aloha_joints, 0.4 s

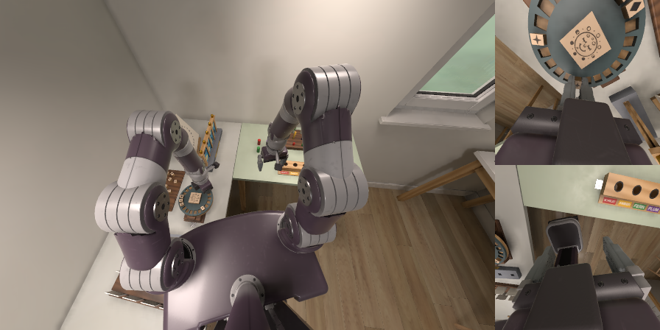R joints 4 11 29 117 0 23 -4, 357 -208 1009, 0 0 -100, 0 -100 0, 94. L joints -15 34 33 106 1 7 127, 363 106 884, 0 0 -100, 92 39 0, 12. Torso joints 789. Base. Camera 8 -16 1650, 50 -12 -86, -23 -97 0
[-0.266, 0.599, 0.579, 1.852, 0.013, 0.114, 2.221, 0.13, 0.065, 0.191, 0.507, 2.040, 0.001, 0.403, -0.066, 1.00, 0.789, 0.000, 0.000, 0.000]

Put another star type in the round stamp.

[-0.266, 0.613, 0.583, 1.843, 0.017, 0.105, 2.216, 0.00, 0.065, 0.193, 0.507, 2.039, 0.000, 0.405, -0.065, 1.00, 0.789, 0.000, 0.000, -0.001]
